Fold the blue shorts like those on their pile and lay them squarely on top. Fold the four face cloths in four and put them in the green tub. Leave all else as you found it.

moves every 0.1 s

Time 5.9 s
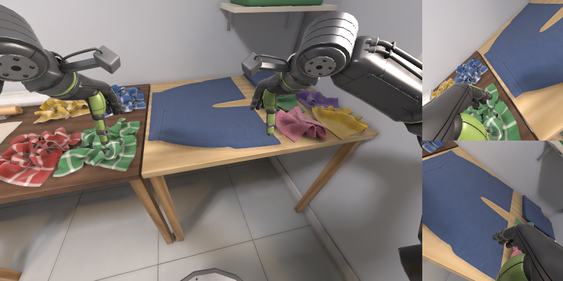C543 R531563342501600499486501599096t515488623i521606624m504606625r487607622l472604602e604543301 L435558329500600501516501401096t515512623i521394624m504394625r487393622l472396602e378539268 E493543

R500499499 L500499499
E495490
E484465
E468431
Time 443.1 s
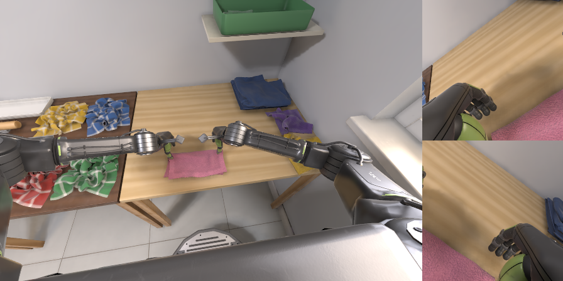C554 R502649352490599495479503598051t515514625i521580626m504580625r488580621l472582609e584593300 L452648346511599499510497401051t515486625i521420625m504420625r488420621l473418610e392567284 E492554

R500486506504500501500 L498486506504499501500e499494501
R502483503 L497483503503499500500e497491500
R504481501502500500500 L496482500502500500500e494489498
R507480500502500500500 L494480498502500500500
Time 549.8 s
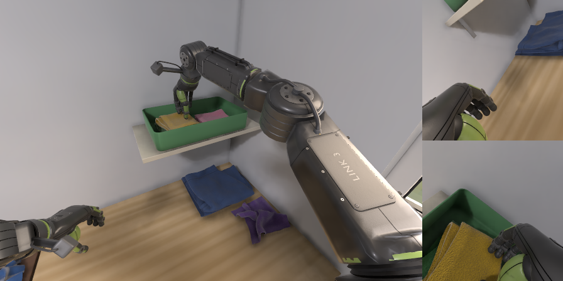C532 R469560392502600496452504587043t515517624i521576625m504576625r487576622l473579609e533527320 L415612309500599510498510401050t515486624i521421625m504420626r488420622l472419609e368546222 E482532

R502512498
R501506498
hold
R502500499
hold
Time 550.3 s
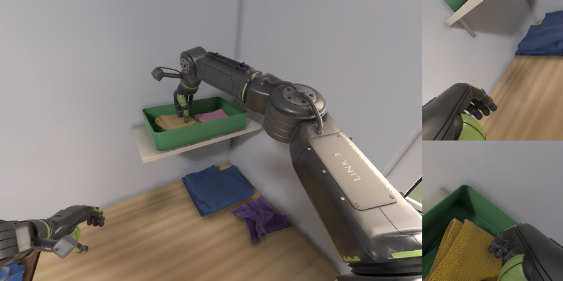C532 R469562392502600497452504587043t515517624i521576625m504576625r487576622l473579609e535528321 L415612309500599510498510401050t515486624i521421625m504420626r488420622l472419609e368546222 E482532

hold
Rm500501500
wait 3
R502501499
R502503499
R502505499
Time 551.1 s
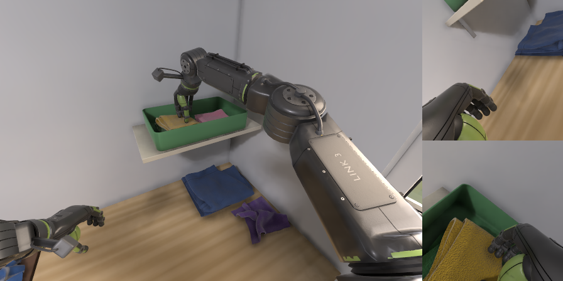C532 R469563392502600497452504587044t515517624i521576625m504576625r487576622l473579609e536528321 L415612309500599510498510401050t515486624i521421625m504420626r488420622l472419609e368546222 E482532

R502504499
R502503499
Rt501500500m499500500
hold
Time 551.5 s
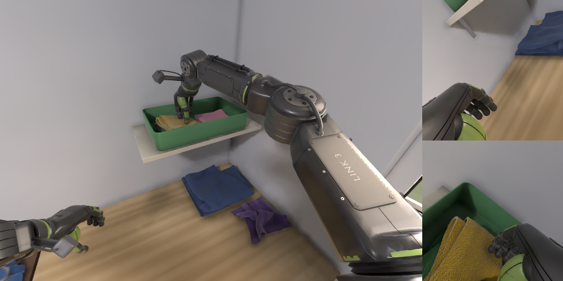C532 R469564392502600497452504587043t515518624i521576625m504576625r487576622l473579609e536528321 L415612309500599510498510401050t515486624i521421625m504420626r488420622l472419609e368546222 E482532

hold
R502494499
R502486499501500500500
R502478498
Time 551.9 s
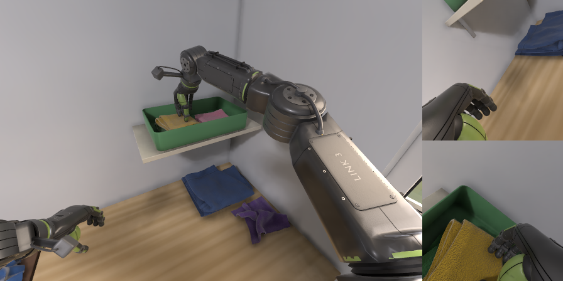C532 R469560392502600498452503587043t515518624i521576625m503576625r487576622l473579609e535528321 L415612309500599510498510401050t515486624i521421625m504420626r488420622l472419609e368546222 E482532

R502473497501500501500
R502471496m501500500
R505472494501500501500
R508474489502500501500
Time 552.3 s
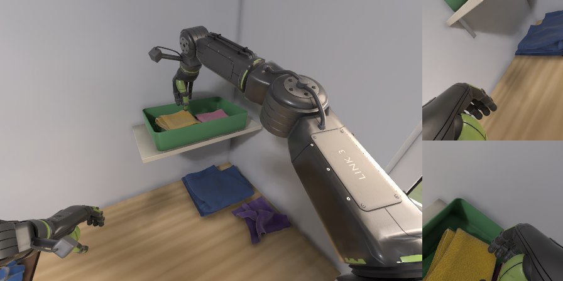C532 R470549391500600499452501587043t515518624i521576625m504576625r487576622l473579609e533523318 L415612309500599510498510401050t515486624i521421625m504420626r488420622l472419609e368546222 E482532

R512476484502500501500
R515479481502500501500e527485496
R517482479502500501500e529485495
R517485478501500501500
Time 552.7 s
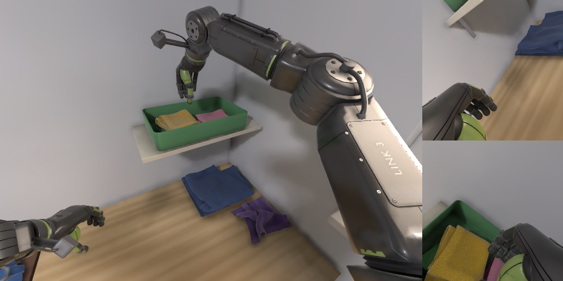C532 R476540383499600502452498588043t515518624i521576625m504576625r487576622l473579609e545516317 L415612309500599510498510401050t515486624i521421625m504420626r488420622l472419609e368546222 E482532

R515488478
R513491481500500501500
R510495486
R506497492500500500500
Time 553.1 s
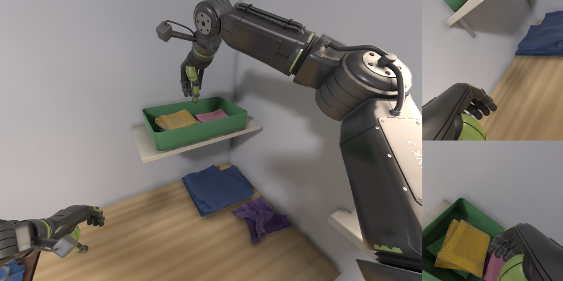C532 R480537376498600503452497588043t515518624i521576625m504576625r487576622l473579609e555514315 L414612309500599510498510401050t515486624i521421625m504420626r488420622l472419609e367546222 E482532

hold
hold
hold
hold
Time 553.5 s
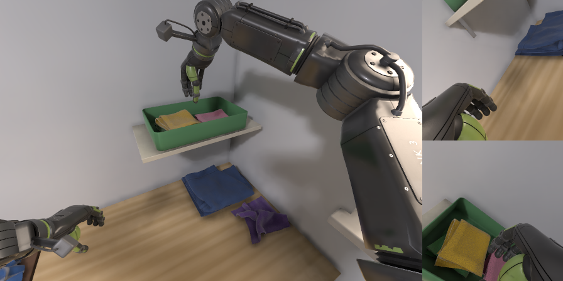C532 R480537376498600503452497588043t515518624i521576625m504576625r487576622l473579609e556514315 L415612309500599510498510401050t515486624i521421625m504420626r488420622l472419609e368546222 E482532

B494502503
B483505507
B470509512
B459512516
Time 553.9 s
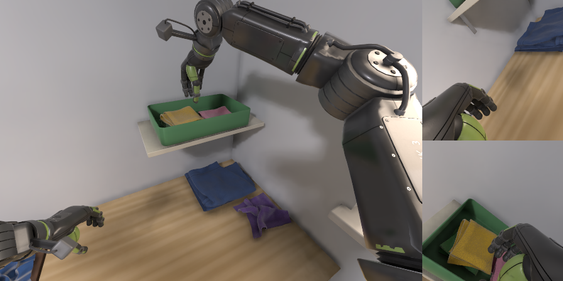C532 R481538375498600502452497588043t515518624i521576625m504576625r487576622l473579609e557513314 L415612307500600510498510400050t515486624i521421625m504420626r488420622l472419609e367546221 E482532

B450515520
B444517523
B440518524
B440518524
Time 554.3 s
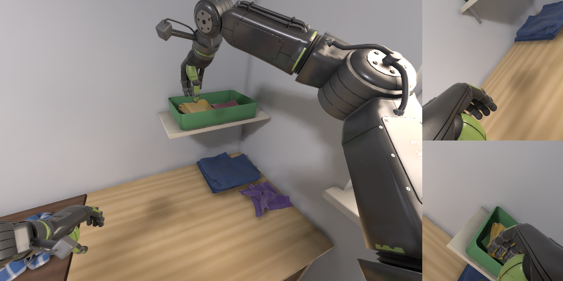C532 R481537376499600503452497588043t515518624i521576625m504576625r487576622l473579609e557513318 L415612308500599511498511401050t515486624i521421625m504420626r488420622l472419609e368546226 E482532

B442517524
B446515522
B453513519
B463511515
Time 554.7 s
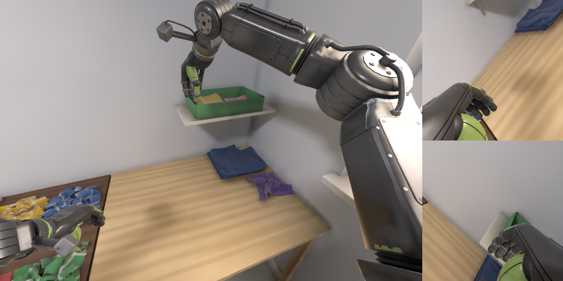C531 R481537377499600503452497588043t515518624i521576625m504576625r487576622l473579609e556514318 L415612309500599511498511401050t515486624i521421625m504420626r488420622l472419609e368546227 E482532

B474508511
B486505506
hold
R501502505
